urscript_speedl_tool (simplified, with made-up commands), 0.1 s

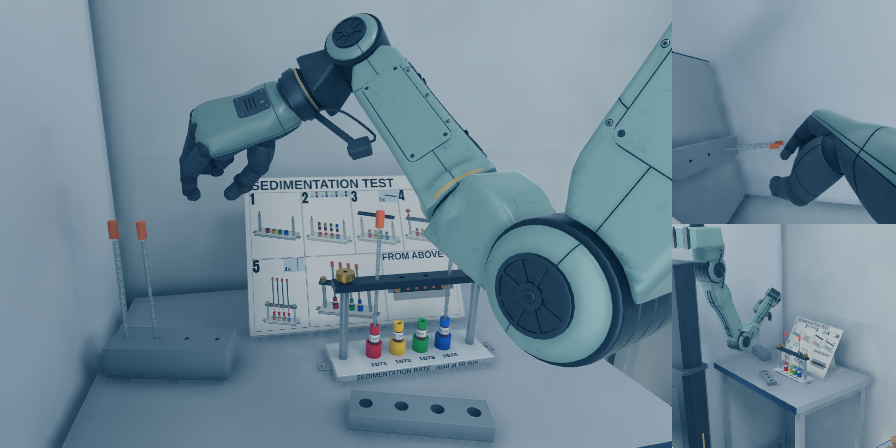R -164 120 577, -42 76 50, -84 -11 -53, 17, tips 19 31 148, 20 82 150, 8 52 89, -14 48 79. Base. Camera 394, 0 27 96, 100 -2 0

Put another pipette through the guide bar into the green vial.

speedl(in_tool([-0.049, 0.154, 0.068, -0.27, 0.06, -0.33]), a=5)
rq_move(218)
set_thumb([0.000, 0.000, 0.000])
set_index([0.000, 0.000, 0.000])
set_middle([0.000, 0.000, 0.000])
set_ring([0.000, 0.000, 0.000])
set_base([0.000, 0.000, 0.00])
